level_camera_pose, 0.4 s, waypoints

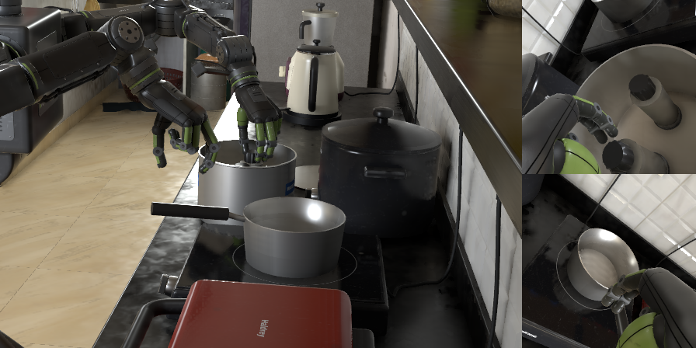R -110 417 1372, 0 100 0, 98 0 -19, 56, tips 15 11 124, 24 83 126, 7 82 126, -10 40 66, -22 39 60. L 7 508 1761, 1 100 1, -58 0 82, 41, tips 15 -19 124, 24 -74 125, 7 -75 125, -10 -41 65, -22 -40 58. Base. Camera 635, 1 30 95, 100 -4 0
R473604593500600500598500481056t500500500i500500500m500500500r500500500l500500500 L502627690501600501442500582041t500500500i500500500m500500500r500500500l500500500 B500500500

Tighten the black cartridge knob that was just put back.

R472604593500600500598500481057t500499500l501500500 L502627690501600500404501528042i500499500r500501501l500501502
